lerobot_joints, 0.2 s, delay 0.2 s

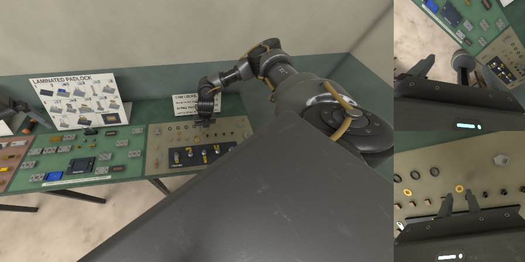R joints 75 44 -114 97 -57 -15 -14, 453 -340 46, 0 0 -100, -43 -90 0, 32. L joints 124 25 -121 96 -72 29 158, 549 228 406, 0 0 -100, 0 -100 0, 110. Torso joints 916. Head -36 58. Camera 106 -40 744, 43 -31 -85, -58 -81 0
{"right_j1.pos": 75.1, "right_j2.pos": 44.2, "right_j3.pos": -114.3, "right_j4.pos": 97.1, "right_j5.pos": -56.6, "right_j6.pos": -14.8, "right_j7.pos": -13.9, "right_grip.pos": 29, "left_j1.pos": 123.9, "left_j2.pos": 24.7, "left_j3.pos": -120.8, "left_j4.pos": 96.1, "left_j5.pos": -71.6, "left_j6.pos": 28.7, "left_j7.pos": 157.7, "left_grip.pos": 100, "t1.pos": 915.6, "pan.pos": -35.7, "tilt.pos": 57.7}

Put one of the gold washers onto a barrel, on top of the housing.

{"right_j1.pos": 72.2, "right_j2.pos": 42.9, "right_j3.pos": -114.6, "right_j4.pos": 93.4, "right_j5.pos": -53.9, "right_j6.pos": -15.0, "right_j7.pos": -16.7, "right_grip.pos": 29, "left_j1.pos": 123.9, "left_j2.pos": 24.7, "left_j3.pos": -120.8, "left_j4.pos": 96.1, "left_j5.pos": -71.6, "left_j6.pos": 28.7, "left_j7.pos": 157.7, "left_grip.pos": 100, "t1.pos": 915.6, "pan.pos": -35.6, "tilt.pos": 57.7}
